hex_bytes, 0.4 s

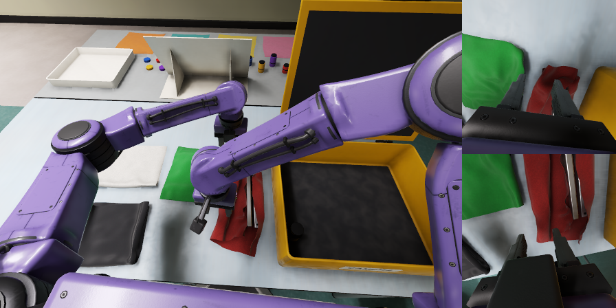R -35 543 203, 1 100 0, 99 -1 -15, 49. L 0 547 419, 0 100 0, 99 0 -13, 48. Base. Head 6 54. Camera 643, 0 81 58, 100 0 0

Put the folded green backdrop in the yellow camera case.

9FD6A48217FC7F47837AB8606698137FB8097B37CA800800800800800
